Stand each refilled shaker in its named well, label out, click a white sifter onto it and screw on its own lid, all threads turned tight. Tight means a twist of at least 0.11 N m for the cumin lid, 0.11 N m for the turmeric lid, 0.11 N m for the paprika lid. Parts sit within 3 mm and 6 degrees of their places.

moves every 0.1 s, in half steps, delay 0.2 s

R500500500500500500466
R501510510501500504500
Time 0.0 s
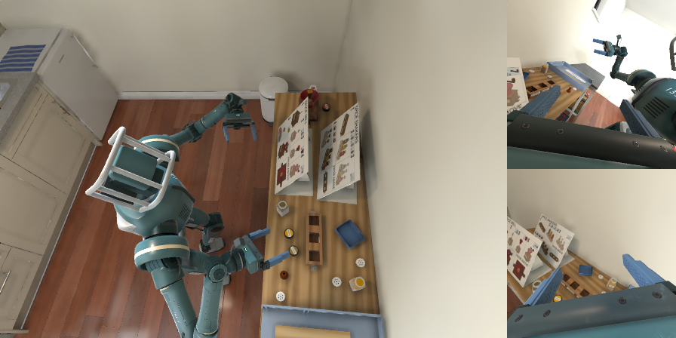C561 R501740307586529542551458425110e434772230 L465761422520507402406472478110e394800465

R501526524499500510500
R501544540500500516500
R501560556501500522500
R501570568499502524500
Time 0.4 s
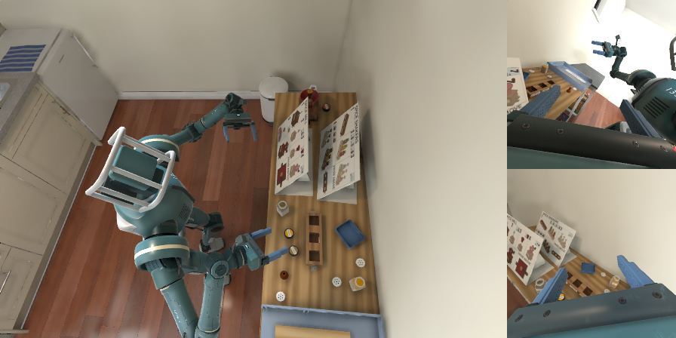C561 R502745312584535542554462425083e438770231 L465761421520507402406472478110e394800465

R502574572497502527500
R500574573498502529500
R500576573498502529500
R500576573497504527500
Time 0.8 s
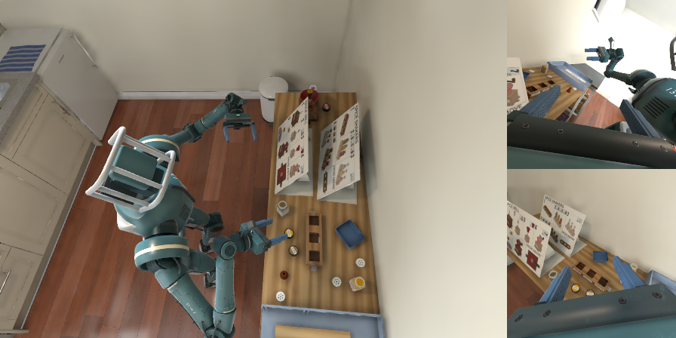C561 R502761328576551541559473424076e453778245 L465761421520507402406472478110e394800465

R502576572497504527500
R502574572497504527500
R499574571496504527500
R499574571496506527500
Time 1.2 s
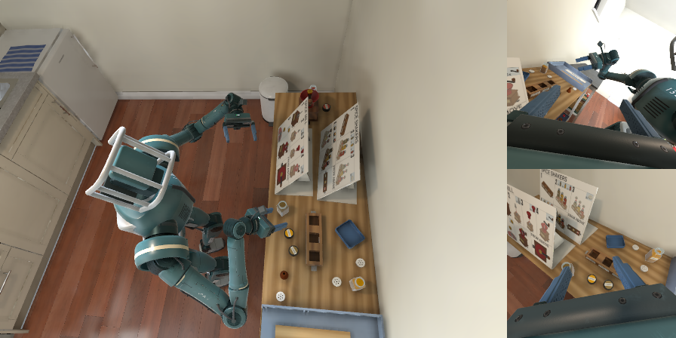C561 R502778344564567537561484423076e462785262 L465761421520507402406472478110e394800465

R500576573496506527500
R501576570495506525500e520502560
R501576566493506525500e518498556
R502576558493506525500e510508557
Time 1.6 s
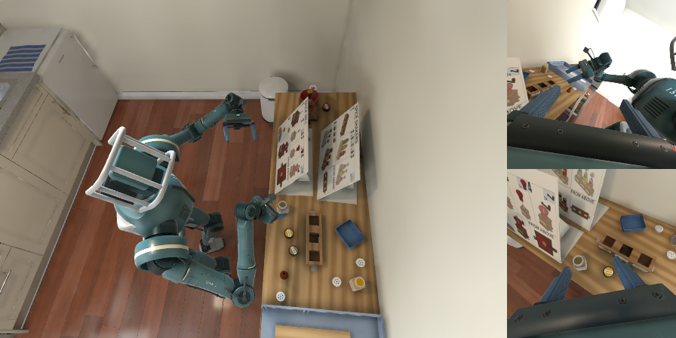C561 R502793358553579533561492421076e465789275 L465761422520507402406472478110e394800465

R503578550493506523500
R504568534494506517500
R505552520496506513500
R505530507499504508500
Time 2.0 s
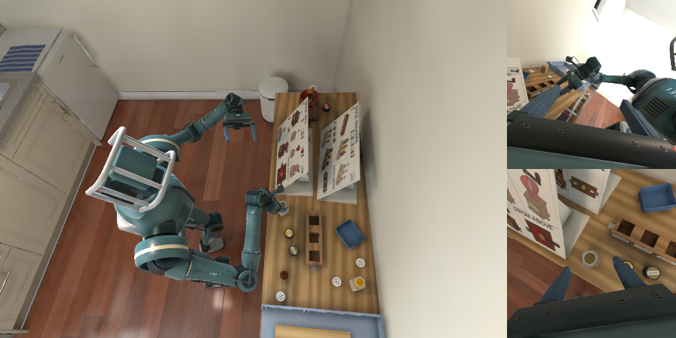C561 R502810370539589525557498418076e468790287 L465761422520507402406472478110e394800465

R502512502
hold
hold
R504520501
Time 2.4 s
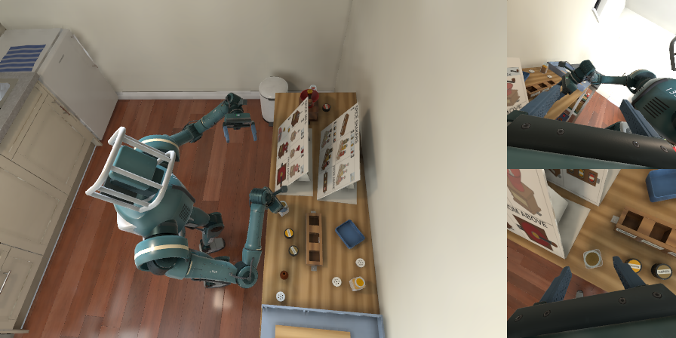C561 R503815372535591524555500417076e467792291 L465761421520507402406472478110e394800465

R509540505500498500500
R511552507
R511552509
R511554509
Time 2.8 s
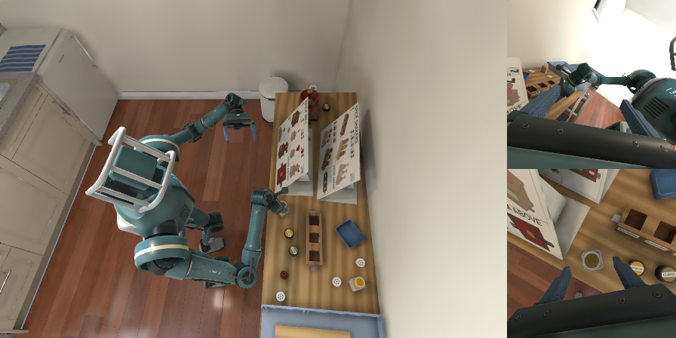C561 R505822372535591524556500417076e466794290 L465761422520507402406472478110e394800465

R511554507
R509548507
R507540505500498500500
R504522503
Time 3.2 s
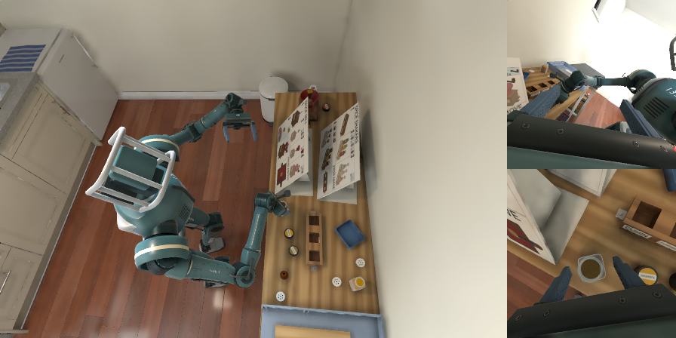C561 R507834374535591524556500417076e463797291 L465761421520507402406472478110e394800465

hold
R500500500
hold
R500500500500500500460
R500500500500500500460
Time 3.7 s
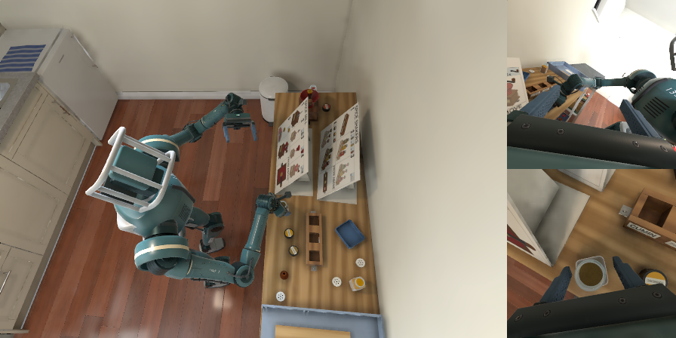C561 R507837374535591524557500418076e463798292 L465761422520507402406472478110e394800465

R500500500500500500460
R500500500500500500460
R500500500500500500460
R500500500500500500460
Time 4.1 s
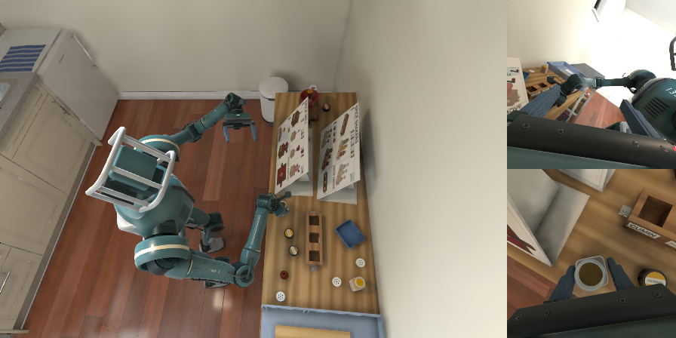C561 R507837374535591524557500418048e463798292 L465761422520507402406472478110e394800465

R500500500500500500490
R500500500500500500490
R500496500500500500490
R500478500
R500452498
R489428489
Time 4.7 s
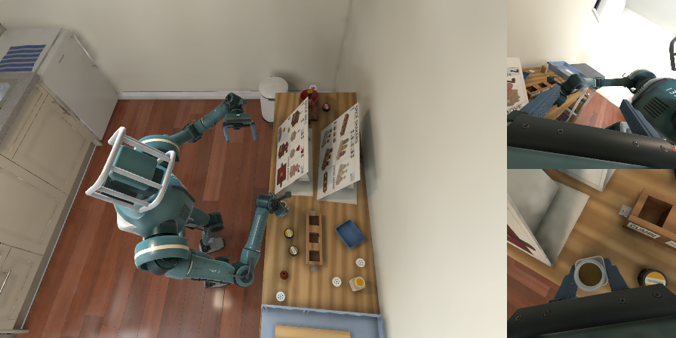C561 R507837374534591524557500418045e463798292 L465761422520507402406472478110e394800465

R475414477
R466410468
R461412463
R456412459e518460469
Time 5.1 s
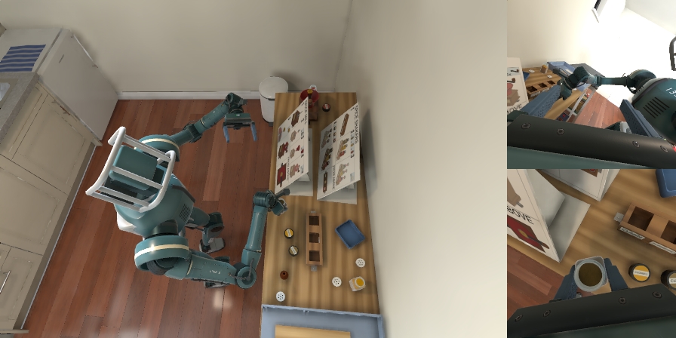C561 R505823372535591524557500418045e466794289 L465761422520507402406472478110e394800465

R456410459e526442464
R456410459e529422460
R456412459e527410458
R458416459e520402457
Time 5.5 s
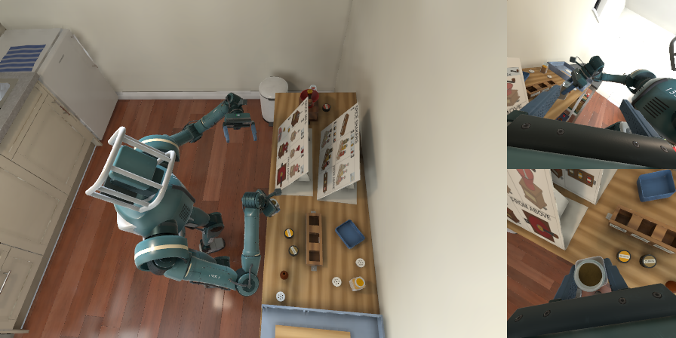C561 R496804364535590525557500418045e469785283 L465761422520507402406472478110e394800465

R461422463e514400456
R470440472498500502500e506416469
R479456481e501438480
R489476489e500468486
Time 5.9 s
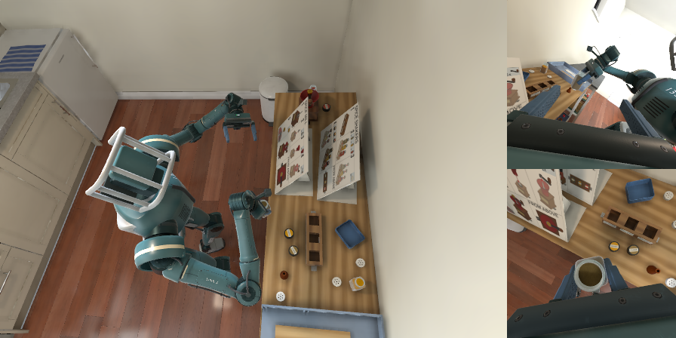C561 R487785355535590525557500418045e474765273 L465761421520507402406472478110e394801465

hold
hold
hold
hold
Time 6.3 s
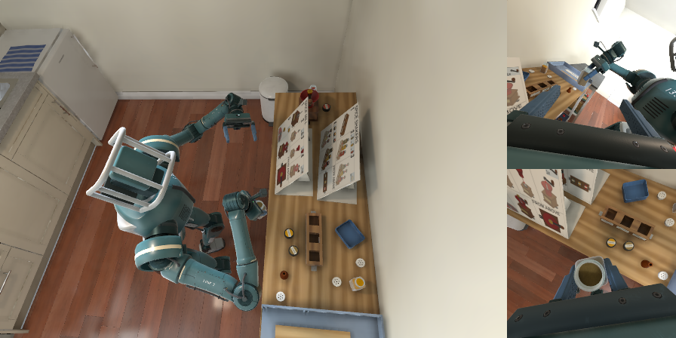C561 R484779352534591524558500418045e474757270 L465761422520507402406472478110e394801465

B500501500
B501503499
B502505498
B503508498
B503510498
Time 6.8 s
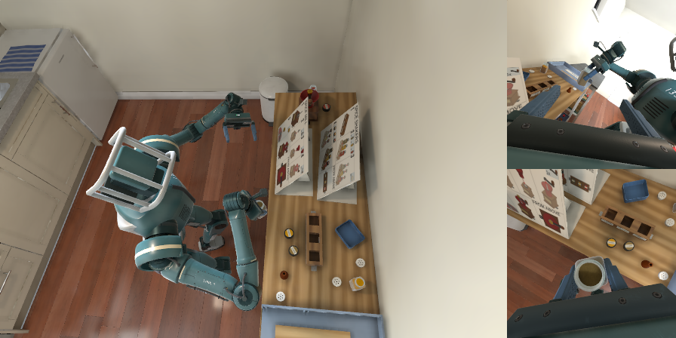C561 R484779353534591524557500418045e474757271 L465761422520507402406472479110e394801466

B503512497
B504514496
B505516496
B506518496
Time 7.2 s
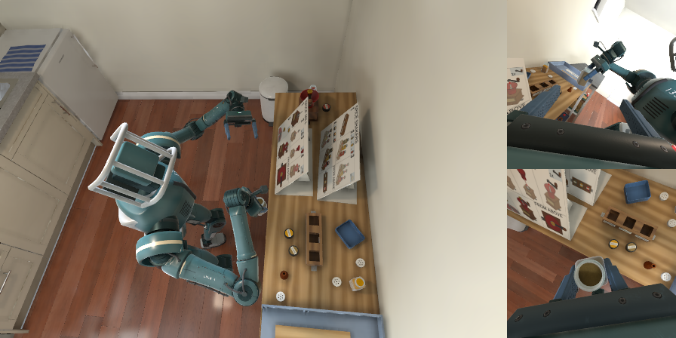C561 R484779356535591524557500418045e474757274 L466761426520507402406472479110e395801470

B507520495
B507522494
B507523494
B508525493
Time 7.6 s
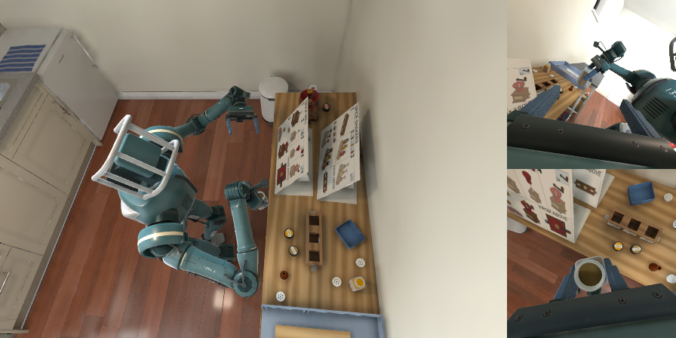C561 R485779364535591523556500417045e473757283 L468761434518507402406472481110e398801481

B509527493
B509529493
B509531492
B510532492
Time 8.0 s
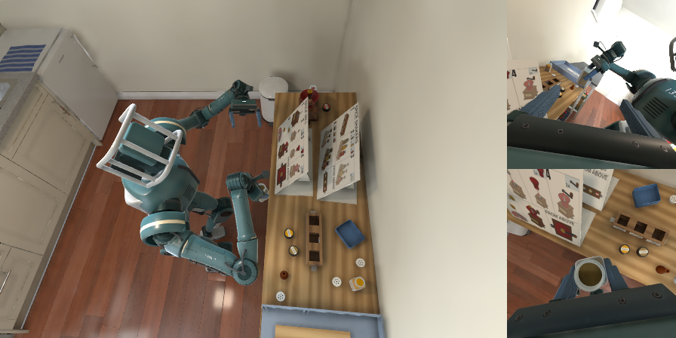C561 R487779374535591523554500416045e473757293 L470761443516507402406472483110e402801492

B511533492
B511534491
B511535490
B512536491
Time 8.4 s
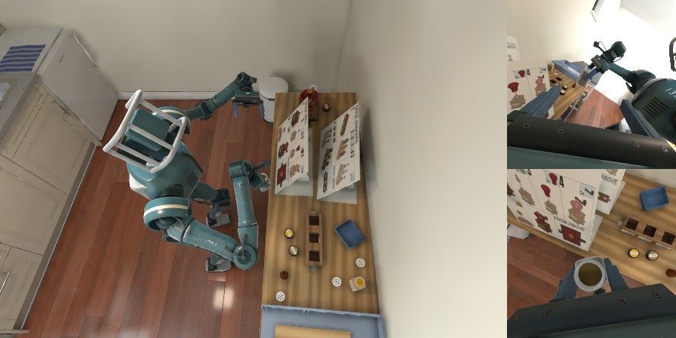C561 R489779386536591522552500414045e473757306 L474761456513507401405472485110e407801507

B512537491
B512538490
B512539490
B513539490
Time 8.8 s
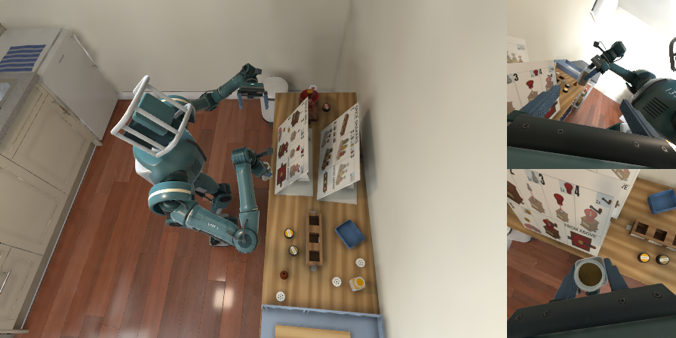C561 R491779397537591521550500413045e473757316 L478761468511507401405472487110e412801518

B513539490
B513540489
B513540489
B513541490
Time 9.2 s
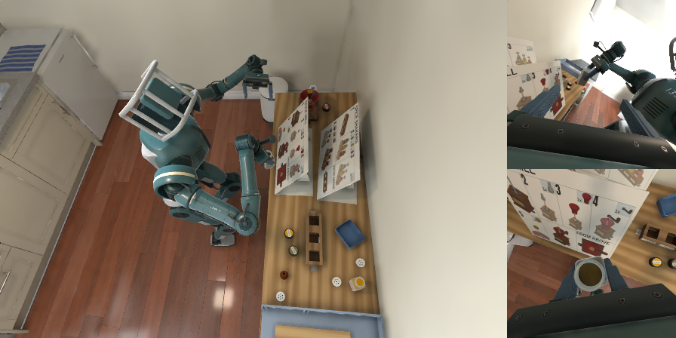C561 R494779414537591519546500411045e474757335 L484761484507507401404472491110e420801539

B513540490
B513540490
B513539490
B512539490
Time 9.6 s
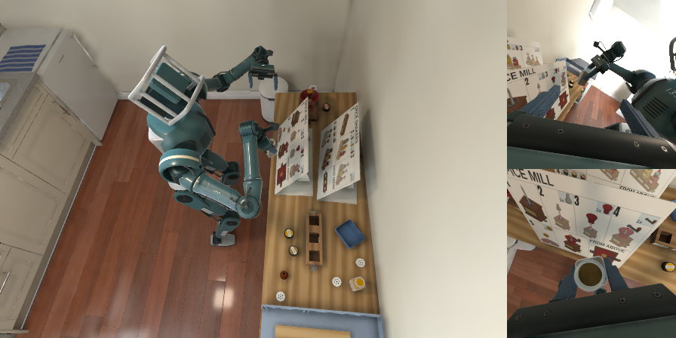C561 R497779427538591518544500410045e475757347 L489761498505507400404472493110e426801552

B512539490
B512539490
B512538490
B512536490
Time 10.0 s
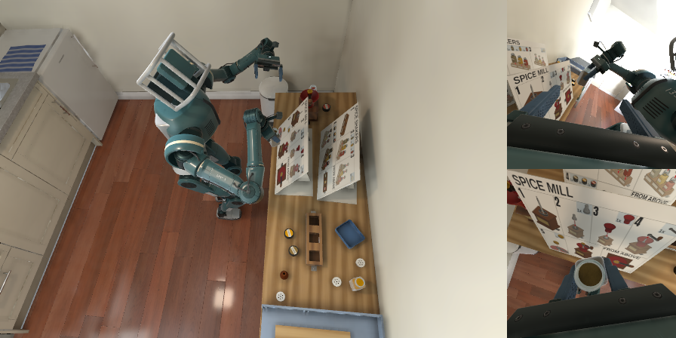C561 R502779443538591517541500409045e477757366 L496761514501507400404472497110e436801573

B512536491
B511535491
B511534491
B510532491
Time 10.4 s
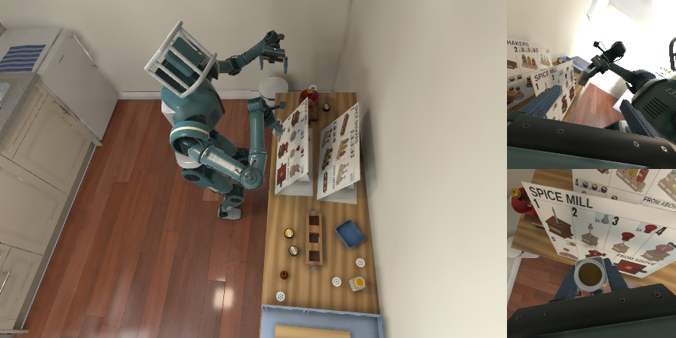C561 R506779456539591516538500408045e479757379 L502761527498507400404472500110e444801587

B510531492
B509529493
B509528493
B508526493
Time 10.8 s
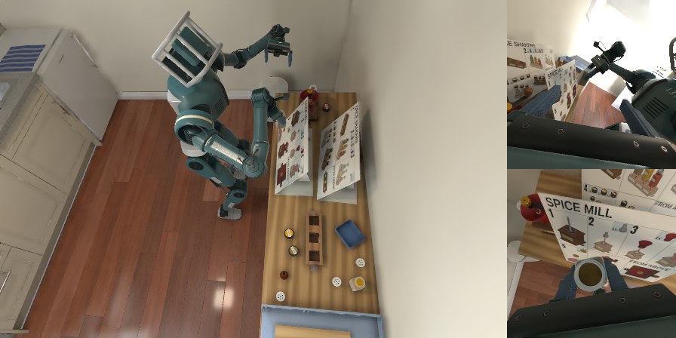C561 R510779467539591515536500407045e480757391 L508761538496507400404472502110e451801600

B508525494
B507523494
B507521495
B506518495
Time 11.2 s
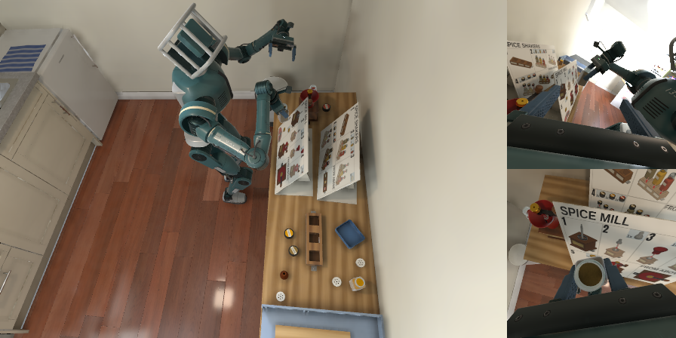C561 R513779476540591514534500406045e482757400 L513761548494507400404472504110e457801610

B505516496
B505515496
B504513497
B503511497
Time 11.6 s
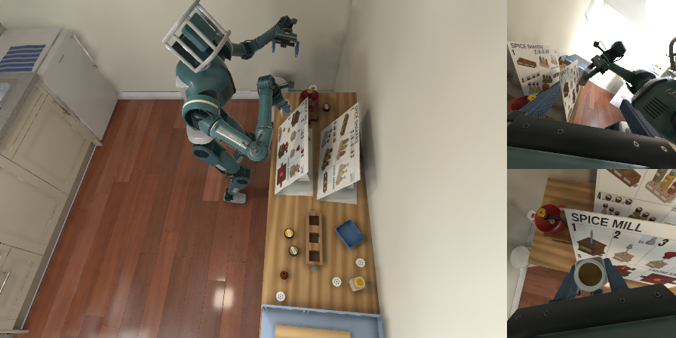C561 R516779482540591514533500405045e484757406 L516761554492507401404472505110e461801616

B503508498
B502506498
B501504499
hold
